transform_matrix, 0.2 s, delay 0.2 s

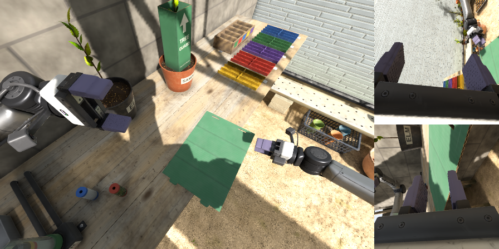R 468 -297 40, 49 84 -24, 8 -32 -94, 35. L 419 127 352, -26 -97 0, 0 0 -100, 94. Base. Head -3 57. Camera 230 -4 578, 54 -3 -84, -5 -100 0
right matrix: 0.870 0.078 0.487 0.468 -0.441 -0.318 0.839 -0.297 0.220 -0.945 -0.242 0.040; gripper: 0.035
left matrix: -0.966 0.000 -0.258 0.419 0.258 0.001 -0.966 0.127 0.000 -1.000 -0.001 0.352; gripper: 0.094
base: 0.000 0.000 0.000
head: -0.053 0.994

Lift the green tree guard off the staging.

right matrix: 0.835 0.019 0.550 0.481 -0.546 -0.097 0.832 -0.307 0.069 -0.995 -0.071 0.015
left matrix: -0.966 0.000 -0.258 0.419 0.258 0.001 -0.966 0.128 0.000 -1.000 -0.001 0.352
head: -0.054 0.994
